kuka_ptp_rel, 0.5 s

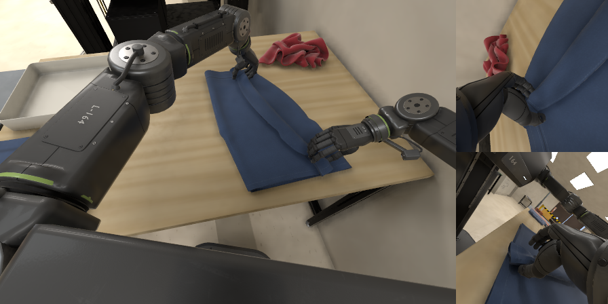R joints 57 66 -68 101 138 -75 -88, 397 -196 34, -14 40 -91, -29 86 42, 44, tips 13 11 104, 18 67 105, 3 68 105, -10 67 103, -23 69 92. L joints 88 1 -96 31 95 -58 -34, 702 42 33, 8 33 -94, -52 82 24, 44, tips 13 -11 105, 18 -67 105, 3 -67 105, -10 -68 102, -23 -70 92. Torso joints 605. Base. Head 8 58. Camera 122 8 461, 52 8 -85, 14 -99 0

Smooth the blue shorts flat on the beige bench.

R: PTP_REL {A1 0.95, A2 0.38, A3 -0.15, A4 0.30, A5 -2.25, A6 -0.31, A7 0.96}
R: GRIP(43.3)
L: PTP_REL {A1 -0.05, A2 1.82, A3 -0.44, A4 4.39, A5 -1.50, A6 3.26, A7 3.02}
L: GRIP(43.2)
